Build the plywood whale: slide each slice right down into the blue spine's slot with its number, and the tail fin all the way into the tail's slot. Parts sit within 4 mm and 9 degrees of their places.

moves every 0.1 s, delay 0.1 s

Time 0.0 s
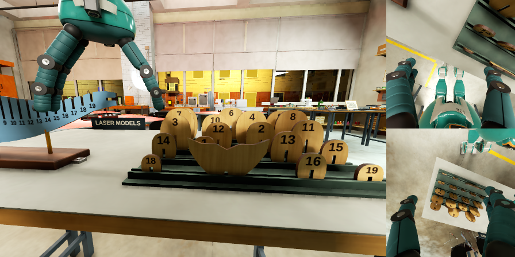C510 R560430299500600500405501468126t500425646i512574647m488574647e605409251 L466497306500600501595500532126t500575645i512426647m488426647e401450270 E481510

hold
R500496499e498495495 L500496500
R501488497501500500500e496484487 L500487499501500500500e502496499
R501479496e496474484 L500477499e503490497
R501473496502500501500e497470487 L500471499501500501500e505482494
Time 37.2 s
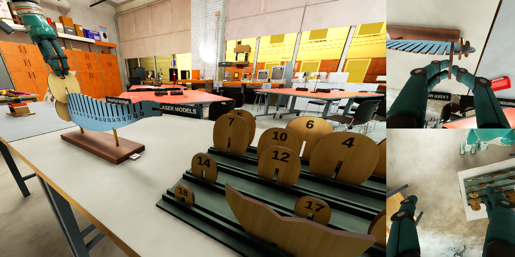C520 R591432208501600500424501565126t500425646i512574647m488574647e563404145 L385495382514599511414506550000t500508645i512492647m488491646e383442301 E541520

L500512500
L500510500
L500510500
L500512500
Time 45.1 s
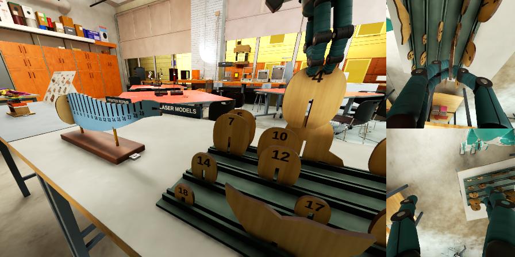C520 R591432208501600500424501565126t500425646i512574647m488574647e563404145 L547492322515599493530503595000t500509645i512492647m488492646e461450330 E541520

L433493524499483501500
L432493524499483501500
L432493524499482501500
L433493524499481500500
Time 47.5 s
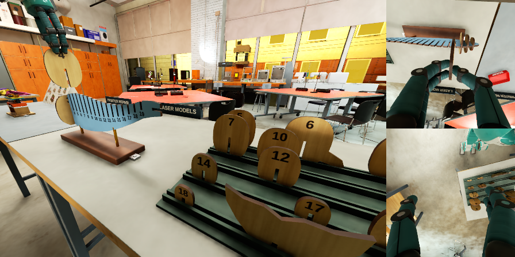C520 R591433208501600500424501565126t500425646i512574647m488574647e563404145 L391478379513599509414507551000t500509645i512493647m488492646e383442301 E541520

L500504500
hold
hold
hold
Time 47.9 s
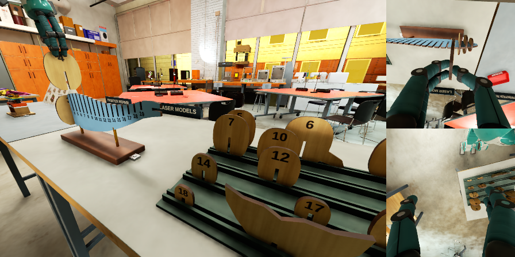C520 R591433208501600500424501565126t500425646i512574647m488574647e563404145 L391480379513599510414506551000t500509645i512493647m488492646e383442301 E541520

L500505499500499499500
L499510498500499498500
L499514498
L500517500
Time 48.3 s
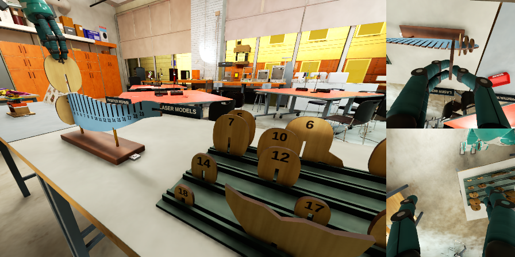C520 R591433208501600500424501565126t500425646i512574647m488574647e563404145 L390484378515598510414508550000t500509645i512493647m488492646e382442300 E541520

L500520500
L500521500
L499520500
L499519500
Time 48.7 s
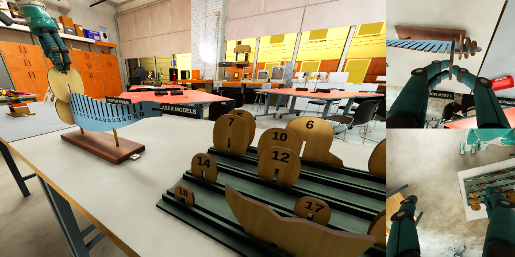C520 R591433208501600500424501565126t500425646i512574647m488574647e563404145 L390492379514598510414508550000t500509645i512493647m488492646e381442298 E541520

L500515500
L501512500
L500510500
L500511500
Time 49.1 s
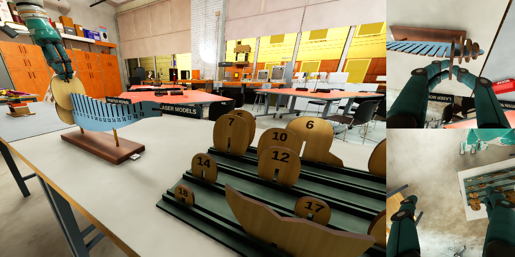C520 R591433208501600500424501565126t500425646i512574647m488574647e563404145 L390498379515598510414508550000t500509645i512493647m488492646e381442298 E541520

L500513500
L500516500
L500518500e498505500
L500518500
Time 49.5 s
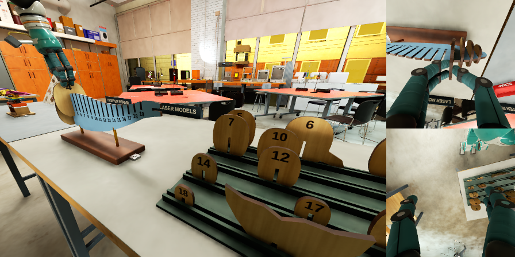C520 R591433208501600500424501565126t500425646i512574647m488574647e563404145 L390505379514598510414508550000t500509645i512493647m488492646e380443298 E541520

L500513500
L500507499
L500502500
hold
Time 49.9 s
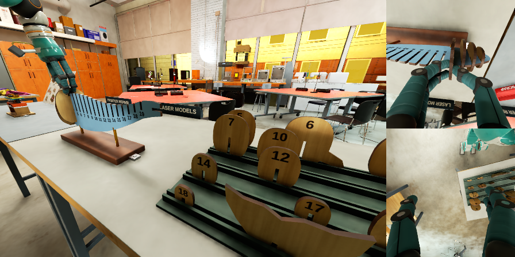C520 R591433208501600500424501565126t500425646i512574647m488574647e563404145 L390509379515598510414508550000t500509645i512493647m488492646e380444298 E541520

hold
L500501500t500482491i500518491m500516493
Lt500494497i500506497m500505498
Lt500501500i500499500m500499500
L500499500t500502500i500498500m500498500
